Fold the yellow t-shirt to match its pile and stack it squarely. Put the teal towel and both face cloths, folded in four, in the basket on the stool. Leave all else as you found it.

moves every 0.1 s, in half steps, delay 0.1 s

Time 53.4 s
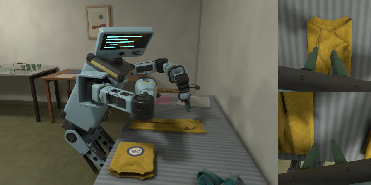C517 R508624532501600500514500401031e503577455 L580624558524597497465506407031e543560633

R541500486500482500500 L513500515497476506500
R543502486500482500500 L512500517497476509500
R546502483500482500503 L512502517497474509503
R549502483500480500500 L513502515497472509500
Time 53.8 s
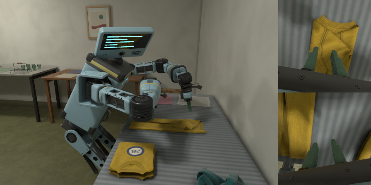C517 R518625529501600501528501404033e501578453 L583624561519598499483503402033e543561633

R552502486500478500500 L513502515497470509500
R555504485500478500500 L513502515497470509500
R555504485499478499500 L513504515497470509500
R556504487499476499500 L512504514497468509500
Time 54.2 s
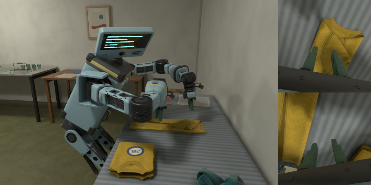C517 R530625525500600501543500410034e501578453 L586625565512599501505500400034e544562632

R556504490500476500500e512494514 L513504512497466509500
R556506493500476500500e513494515 L513504509496466510500
R559506495500474500503e516496518 L513504509496466510503
R559506498500474500500 L512504508497466509500
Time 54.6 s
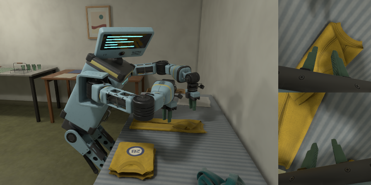C517 R542627524500600500560500420034e504578456 L589626567504600501531499405037e544564631

R558506502500474500500 L511506505497466509500
R558506505499474499500 L513506504497466506500
R557508507499476499500 L514508502499464501500
R557510509500476500500 L513510501500464500500
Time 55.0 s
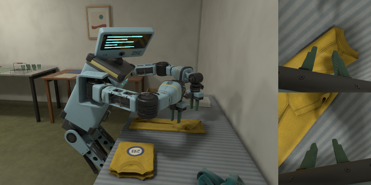C517 R555628524500600500574500433037e509578463 L592627568500600500555500417037e544566629

R556512511500474500500 L513512501500464500500
R556512511501474499500 L511514502500464500500
R556514511501476499500 L511516502500464500500
R554516510499476499500 L513518501500466500500
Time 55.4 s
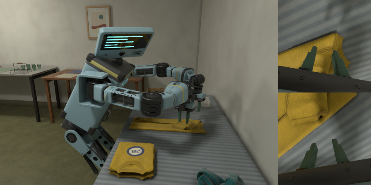C517 R567631527500600501585501448037e514579471 L594630568500600500576500435037e544568626

R553516508499476499500 L511518500500468500500
R551516510501478499500e520500543 L510518501499468499500
R548518510501478499500e518496542 L508518500499468499500
R547518508500480500500 L508518500500470500500
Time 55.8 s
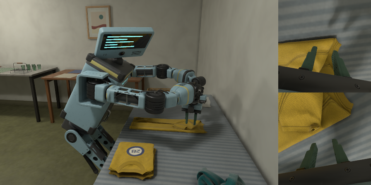C517 R580635529500600500594500466037e518579480 L597635568500600500591500458037e544570624

R544516508500480500500 L507520498500472500500
R543516510500482497500 L507516498500474500500
R540516507500482497500 L507516498500476500500
R536516506500484500500 L506516497500478500500
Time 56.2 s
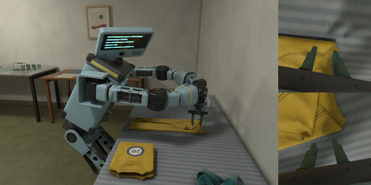C517 R588638531500600500597500478037e521580491 L598638568500600500597500475037e543573622

R533514506500486500500 L506514497501480499500
L501508499501488499500
R504502501 L500502500
R501500499
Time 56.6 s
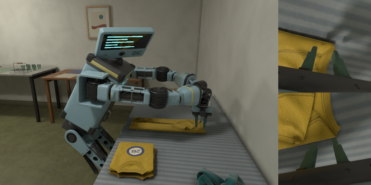C517 R592640532500600500599500484037e523581498 L599640568500600500599500484037e543574620

hold
hold
R501508501 L500508500
R501518501 L499518501
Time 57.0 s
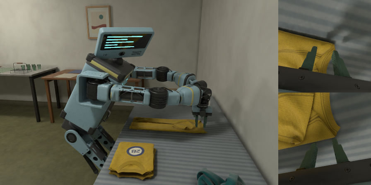C517 R593641531500600500599500484037e523581499 L599641568500600500599500484037e543574620

R503526503 L499526501
R503528503 L499528501
R503528503 L497528503
R503528503 L497528503
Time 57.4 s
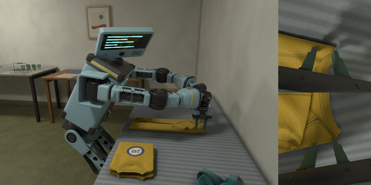C517 R593647532500600500599500484037e523584501 L598647568500600501599500484037e543577620

R503526503 L499526501
R503520503 L497522500
R501510501
R500504500 L500504500
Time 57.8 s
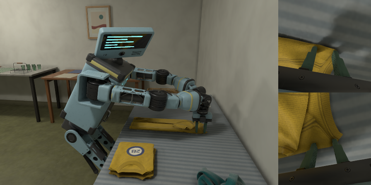C517 R594651532500600500599500484037e523586503 L598651568500600500599500484037e543580620

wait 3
L500504500
hold
hold
R499502501500500500496 L499504501500500500496
R497502500500500500490 L497504500500500500490
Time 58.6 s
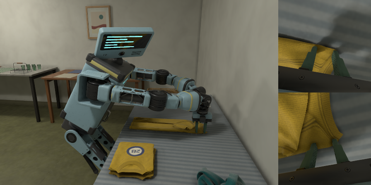C517 R594651532500600500599500484037e523586503 L598651568500600500599500484037e543580620

R497502500 L496504502
R497502500500500500494 L497504503500500500494
R496502502 L496504502
R496502502500500500495 L496504502500500500495
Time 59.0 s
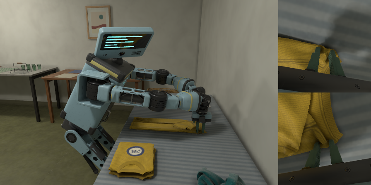C517 R593651533500600500599500484021e522587502 L597651568500600500599500484021e543580622

R496502502 L496504502e500494506
R497502500500500500494 L497504500500500500494e499492504
R496502499 L496504502
R496502499500500500496 L496504502500500500496
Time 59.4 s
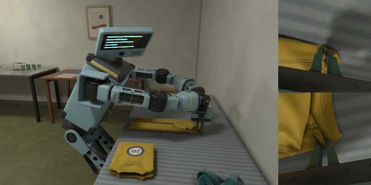C517 R592651533500600500599500484012e522587500 L596651568500600500599500484011e543578623

R496502502 L496504502
R496502502 L496504502
R496502502 L494504500
R496502502 L493504502
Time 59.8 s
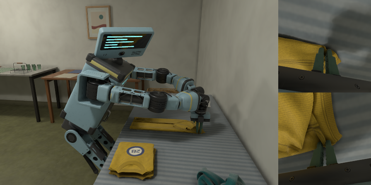C517 R591651533500600500599500484008e522587499 L595651568501600500599499484006e543578624

hold
hold
hold
R496478499499500499500 L496480502500500500500
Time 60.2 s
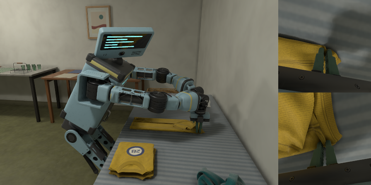C517 R591651533500600500599500484008e522587498 L595651569501600500599499484006e543578624

R490452499498500496500e499472466 L492454503500500497500
R484436499500500494500e496466458 L487436502498500493495
R479434499500500492500e494468453 L482434502498500493500
R473432502498500490500e491464451 L475434504497500492500
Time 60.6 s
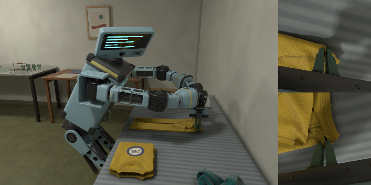C517 R588640533504600499599496484007e521581489 L592641569504600499599496484004e544569631

R465436505498500490500 L465436505498500490500
R456438508498500490500 L456436506500500489500
R451442509498500490500 L451440506500500489500
R446450507498500490500 L448450509498500490500
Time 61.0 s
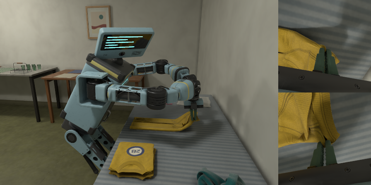C517 R579627534512599498598488484007e518574479 L584627570512599498598488484004e543559641

R445456509498500490500 L447456510498500490500
R442462512498500490500 L442462509498500490500
R442468509498500490500 L444468507498500490500
R445476509498500493500 L446476507498500493500e488470524
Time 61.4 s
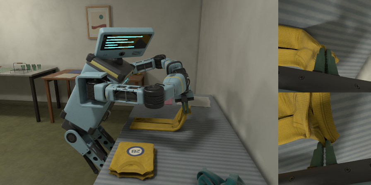C517 R567617536520598497597479484007e515570472 L572617572521598497597479484004e540552649

R452482507500500494500 L455482507500500494500
R472490504 L473490505
R492498500500500500500
hold
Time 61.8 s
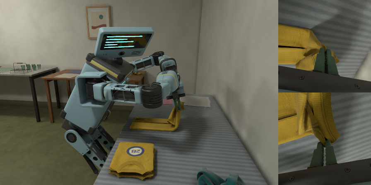C517 R559614537524597496596476484007e513569470 L564614574524597496596476484004e539549651

hold
hold
B499500500
L500500500 B492500500
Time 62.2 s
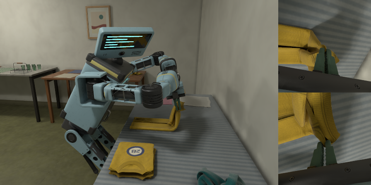C517 R559614537524597496596476484007e513569470 L564614574524597496596476484004e539549651

B478500500
B463501500
B452501500
B447501500
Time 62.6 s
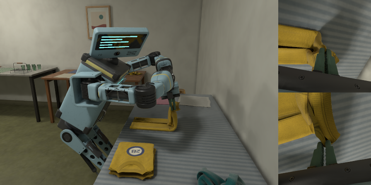C517 R545614540524597496596476484007e499569472 L551614576524597497596476484004e525549654

L500500500499500499500 B449500500
B457500500
L503502500 B471500500
B487501500
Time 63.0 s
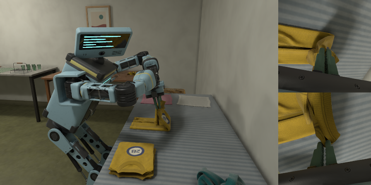C517 R525613543524597496596475484007e481569475 L531613579525597496596475484004e506549657

hold
hold
hold
hold
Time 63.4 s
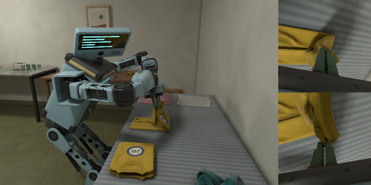C517 R527614543524597496596476484007e481569476 L532614579524597496596476485004e506549658

hold
L500500500
hold
hold
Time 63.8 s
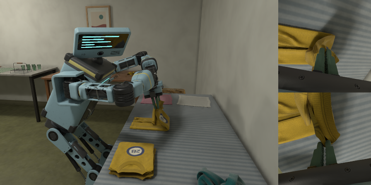C517 R526614543524597496596476484007e480569476 L532614579524597496596476485004e506549658

hold
hold
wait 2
R487506502498500496500 L489506500498500496500
R475512501498500490500 L476512502498500490500
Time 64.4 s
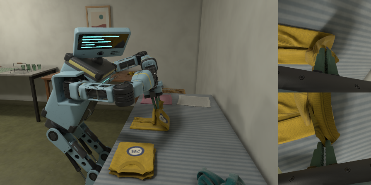C517 R526614543524597496596475484007e480569475 L531614579525597496596475485004e506549658

R468518502500500489500 L469518504500500489500
R465520503498500487500 L466520504498500487500
R462526503497500486500 L465526505497500486500
R461530504497500486500 L462530505497500486500
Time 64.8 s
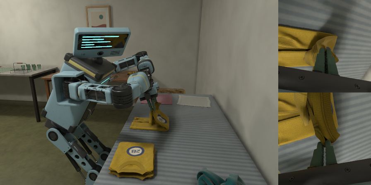C517 R518618544533594495593466485007e478572472 L524618580533594494593466485004e506549659

R459532503497500486500 L462534505500500486500
R459536503497500486500 L461536504500500486500
R461540504498500487500 L462540505498500487500e507512484
R462544505498500487500 L463544507498500487500
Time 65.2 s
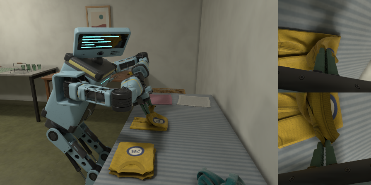C517 R509626545543590493589456486007e478576472 L516626581543590493589456486004e507552657

R462546505498500487500 L463546507498500487500
R463546504497500489500 L466546507498500487500
R468546502498500490500e503528511 L470546505500500489500
R472546504498500490500e503528511 L475546506498500490500
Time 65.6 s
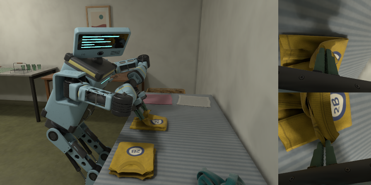C517 R501635546551585492584448487007e478583474 L508636583552585492584448486004e509559652

R477542504498500490500e502530513 L479542505497500492500
R482536502498500493500e500528511 L482536505498500493500
R489522500 L489522503
hold
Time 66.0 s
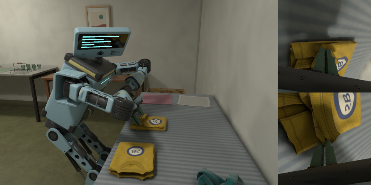C517 R497644546556582491581443487007e479589476 L504644584556582490581443487004e511565648

L500500500
hold
hold
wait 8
R501500499501500501503 L501500499501500501510
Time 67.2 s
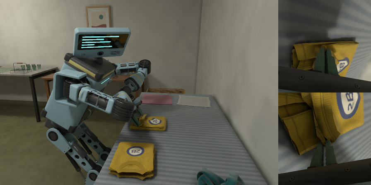C517 R496644546556582491581443487007e479589476 L504644584556582491581443487004e511565648

R503500500500500503513 L504500498502500504516
R504500501499500504500
R504500501500500506512 L503498497502500504512
R506498503503500508500 L504498496500500508500
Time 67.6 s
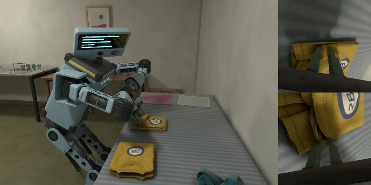C517 R497644547554584491583446487032e479588475 L505644584554584492583445486032e510565648

R509496503503500511511 L507496493502500513512
R509496503502500513500 L508496494503500514500e497482506
R509496503500500514512 L507496493502500513511
R507496504502500516500 L507494493502500513500
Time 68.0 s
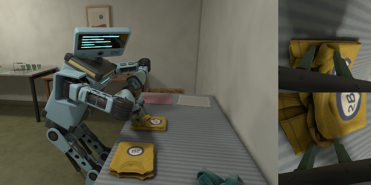C517 R499643547546589492588454486055e478586474 L506643582546589493587453486055e510562650

R507496504502500513500 L505496494502500513500
R504496504502500507500 L503498497500500508500
R501498501
hold
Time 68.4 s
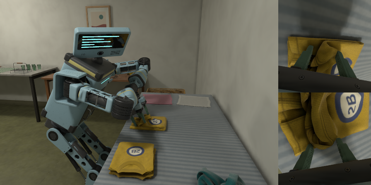C517 R500643548540591493590459486055e478586474 L507643581540591493590459485055e510561651

hold
R503498500504500507510 L505498494495502509514
R504496501508498515519 L511496488486504517528
R506496503509498517500 L514494485484504520500
R506496503509500517514 L512494487482504522526
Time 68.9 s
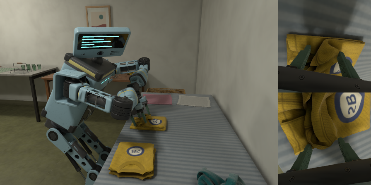C517 R501642548534594497593466485074e477585472 L508642580532594487593466486079e509562657

R506496503509500517500 L511494485482504522500
R503496503509498517500 L511496485485504522500
R502502504508498521500 L507500490491504522500
R500508503506498522500 L503506494496502521500
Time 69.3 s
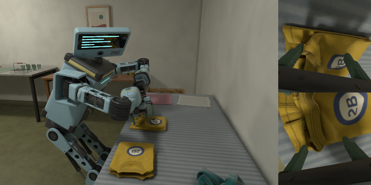C517 R501641549521598504597480484084e476585471 L511641577516596476597481486098e508564664

R500512503505500524500 L501510496499502524500
R500512503505500524500 L501510496501504525500
R500510503505498524500e504502507 L500510494501504525500
R497508503506498522493 L498510496501502523491
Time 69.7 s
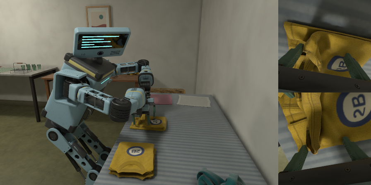C517 R502644549503600508599498484084e476587472 L511643576497597475599499484098e508568663

R490506505503500514500 L487506502500502514500e501504496
R482502505500500506490 L475504506502502504490
R475500504 L469500507501500501490
R476500502501500501496 L469500507500500500490
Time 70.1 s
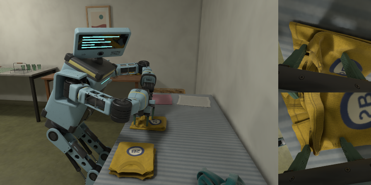C517 R499645550494599510599508485069e476588472 L507645576488596476598508483079e508568663

R477502504 L470502505499500501500
R477502504500500500491 L469502507500500503489
R475502504499500501500 L468502508
R472502504500500503490 L468502508501500501490
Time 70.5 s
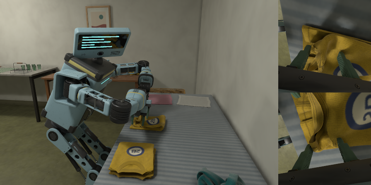C517 R494645551493599510599508485056e476589471 L500645577487596476598509483060e507569665

R470502505500500503492 L466502510
R472502504501500501493 L466504510500500503490
R472502504501500501492 L466504510
R472504504499500501487 L466504510500500500495e499494504
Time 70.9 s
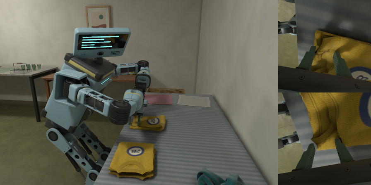C517 R487645552492599511598510485042e475590470 L493645579486596476598510483040e507569667

R468504505499500501500 L464504510500500500500
R463504507500500500495e500500500 L461504510501500501495
R462504505 L459504511
R465500505500500500505 L461502510500500500505
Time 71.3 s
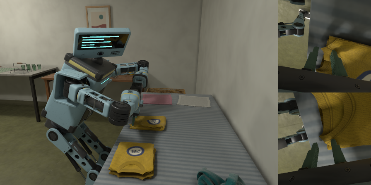C517 R480646553491599510598510485030e475591471 L485646582486596477598510483030e507569667

R472490504499500499500 L469490509503500497500
R480478501496500499510 L480478509507500496505
R484472499494500497500 L488472507511500494500
R487472499496500496517 L490472507514500494508
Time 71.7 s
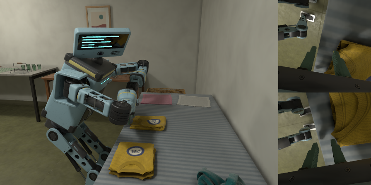C517 R474643553492599508598509484031e476589472 L479643584489597480598508484040e507565665

R503468491494500495500 L505470510515500492500
R518466484493500493508 L520466511518500490507
R525466482491500492500 L530466512521500487500e499450472
R525468482493500493500 L529468510519500488500e496450469
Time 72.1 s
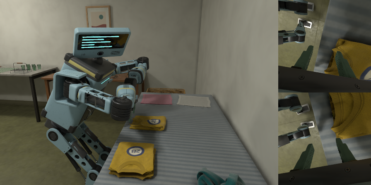C517 R476636551497600503599503484055e477583472 L481636586496600492599503484055e507557660

R515480490496500496500 L519480506512500493500e498474482
hold
hold
hold
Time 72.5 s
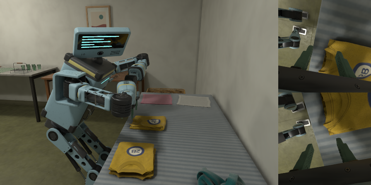C517 R478633549500600501599500484055e478581472 L484633587500600500599500484055e507553657

R513502498499500499500 L513502498
R527506498 L525506496500500497500
R534512499500500497500 L532512495
R534516499498500496500 L532516495500500497500
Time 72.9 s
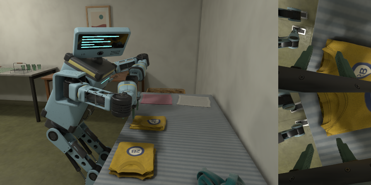C517 R482634549501600500599499484055e478581472 L488634587501600500599499484055e507554658

R530520498498500496500 L531520496498500496500
R527524498500500494500 L530524498500500494500
R524530498 L523530496
R518532498500500497500 L517532497500500497500
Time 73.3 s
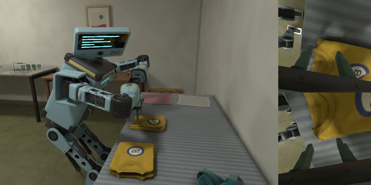C517 R489638549504600499599496484055e477584472 L495639586504600500599496484055e508558657

R511536500 L513536498e505514494
R508540500e499516501 L508540500
R506540500 L506540500
R504536498 L503534500
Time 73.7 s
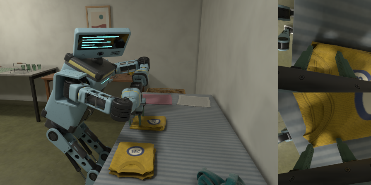C517 R491647549505600499599495484055e477588473 L497647585505600500599495484055e509562655

R500522500 L500522500
R500508500
hold
hold
